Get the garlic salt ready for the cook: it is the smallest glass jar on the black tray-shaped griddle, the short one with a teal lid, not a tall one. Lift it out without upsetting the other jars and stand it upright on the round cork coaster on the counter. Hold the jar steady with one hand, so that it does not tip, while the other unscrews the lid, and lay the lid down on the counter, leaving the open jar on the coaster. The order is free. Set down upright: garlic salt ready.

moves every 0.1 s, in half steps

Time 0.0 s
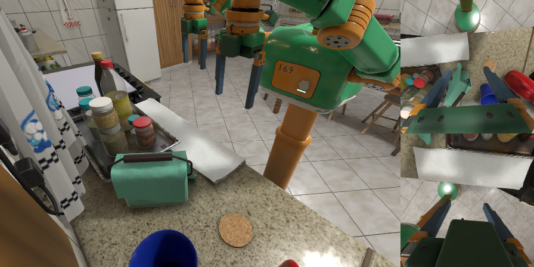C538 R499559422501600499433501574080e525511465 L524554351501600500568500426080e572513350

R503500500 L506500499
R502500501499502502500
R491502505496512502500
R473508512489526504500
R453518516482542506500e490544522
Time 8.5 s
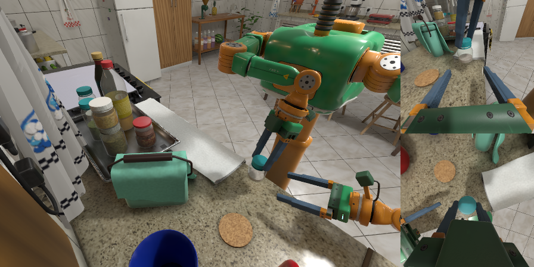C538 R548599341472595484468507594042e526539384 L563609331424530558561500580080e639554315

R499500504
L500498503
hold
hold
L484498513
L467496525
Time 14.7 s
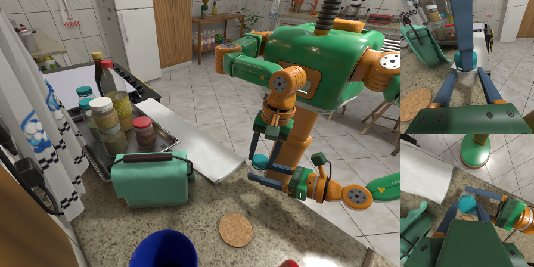C538 R548598341499600501592501460042e524539386 L545608343424529558561501579051e630558313

R502500504503420497500
R502498504500444497500
R502496504498466499500
R501490506500486500500
R501484506
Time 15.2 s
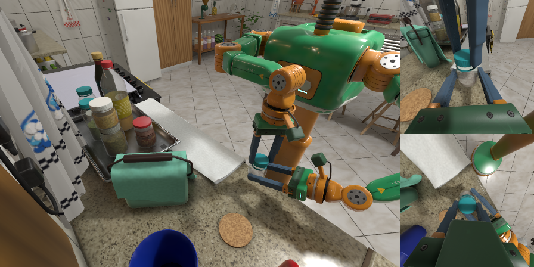C538 R548597341500600500600500505042e524539386 L545607343424529558561500579051e630558313

R502478504
R502480504
R502490504500500500500
hold
hold
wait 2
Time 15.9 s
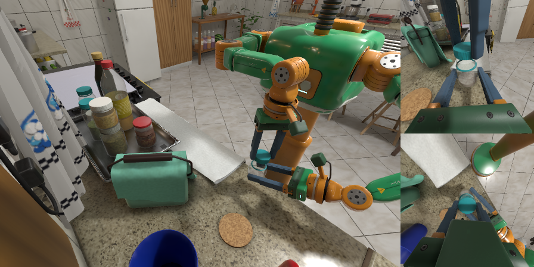C538 R549593341500600501600500505042e524537386 L545608343424529558561500579051e630558313

R499500504
hold
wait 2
L494500495500492500500
L487500484500482500500
L479500472500472500500
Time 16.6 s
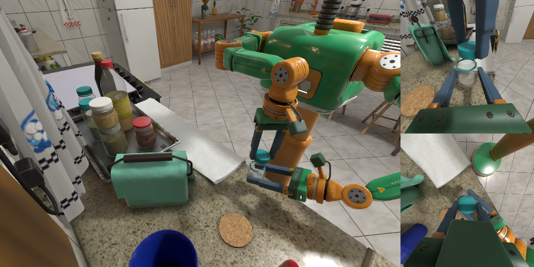C538 R549593341500600501600500505042e524537386 L543608341419529551554500584051e631559314

L472500465500466500500
L470502461500464500500
L470502461500462500500
L470502458499460502500
L471502459499462502500
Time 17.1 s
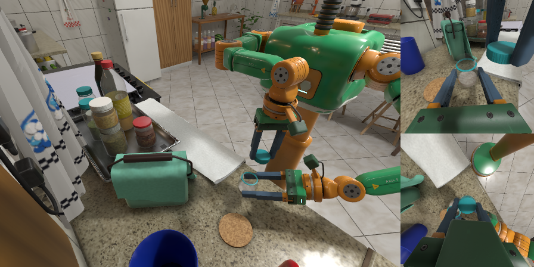C538 R549593341500600501600500505042e524537386 L535608329407529522523500597051e634564317

L472502462500462500500
L472502462500462500500
L479502465500468500500
L487500474500476500500
L493498487500486500500
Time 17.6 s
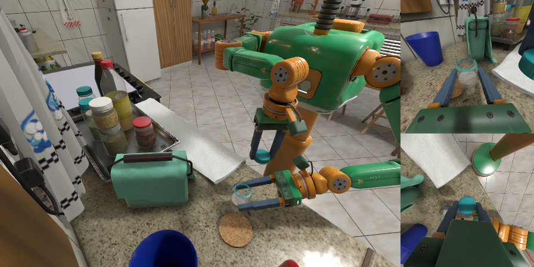C538 R549593341500600501600500505042e524537386 L529609321405530497496500600051e635576326

hold
hold
R497502503
R492514504
R483528505
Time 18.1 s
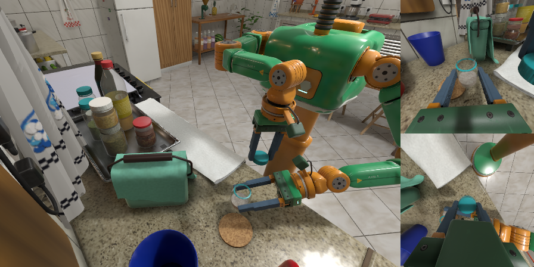C538 R548596341500600501600500505042e524538386 L529609320405529496495500600051e635577327

R475546503
R466558501
R463564501
R465562502
R470550502
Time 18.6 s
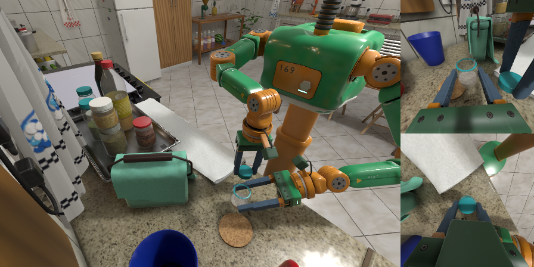C538 R540610341500600501600500505042e521546389 L529609320405529496495500600051e635577327

R478536502
R489520504
hold
hold
R500498503
R500502503 L500500500
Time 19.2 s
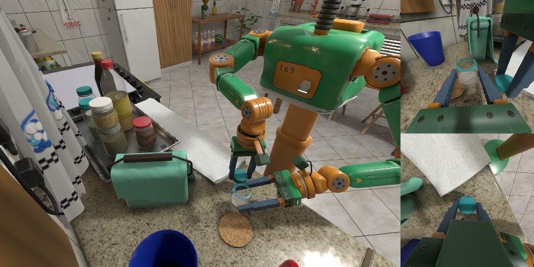C538 R537615341500600500600500505042e521549389 L529609320405529496495500600051e635577327

R500518503 L494502482
R500534503 L487506462
R502540501 L484514443
R502540501 L483522438
R502532501 L490530458498498499500
